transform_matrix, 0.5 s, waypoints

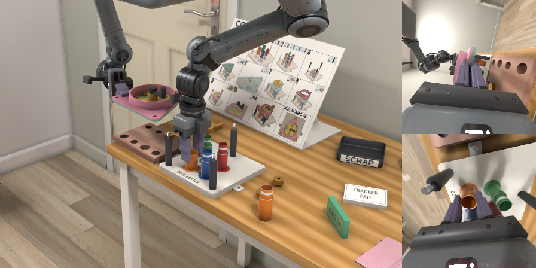R 171 31 43, 0 0 -100, 100 -1 0, 34. L 169 309 127, -40 -92 -2, 0 2 -100, 9. Base. Camera -777 -927 770, 64 63 -44, 70 -71 2
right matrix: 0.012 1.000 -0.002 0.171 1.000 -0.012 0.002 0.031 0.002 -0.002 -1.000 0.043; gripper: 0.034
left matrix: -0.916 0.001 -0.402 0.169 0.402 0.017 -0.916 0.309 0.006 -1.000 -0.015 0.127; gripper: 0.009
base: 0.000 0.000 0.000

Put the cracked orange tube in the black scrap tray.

right matrix: 0.012 1.000 -0.001 0.171 1.000 -0.012 0.003 0.032 0.003 -0.001 -1.000 0.088; gripper: 0.033
left matrix: -0.916 0.005 -0.401 0.169 0.401 0.000 -0.916 0.309 -0.004 -1.000 -0.002 0.129; gripper: 0.000
